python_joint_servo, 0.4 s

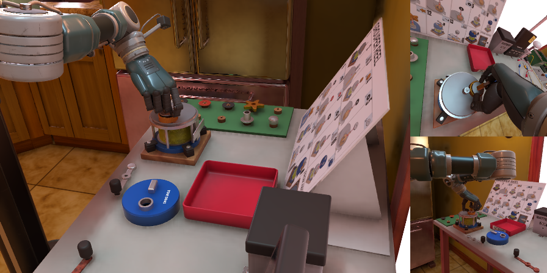R joints 92 43 -105 128 -127 102 -45, 462 -129 109, 7 5 -100, 68 -74 1, 17, tips 17 24 107, 17 68 108, 6 45 64, -10 43 56, -22 42 52. Torso joints 714. Base. Camera 640 -951 554, -10 85 -52, 99 8 -6
arm.servo_j([1.604, 0.746, -1.827, 2.239, -2.222, 1.778, -0.786])
arm.gripper.move(0.017)
arm.move_thumb(0.017, 0.024, 0.107)
arm.move_index(0.017, 0.068, 0.108)
arm.move_middle(0.006, 0.045, 0.064)
arm.move_ring(-0.010, 0.043, 0.056)
arm.move_little(-0.022, 0.042, 0.052)
torso.move(0.714)
base.move(0.000, 0.000, 0.000)

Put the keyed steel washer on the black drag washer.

arm.servo_j([1.609, 0.743, -1.822, 2.237, -2.214, 1.781, -0.788])
arm.gripper.move(0.020)
arm.move_thumb(0.016, 0.022, 0.107)
arm.move_index(0.017, 0.070, 0.108)
arm.move_little(-0.021, 0.041, 0.052)
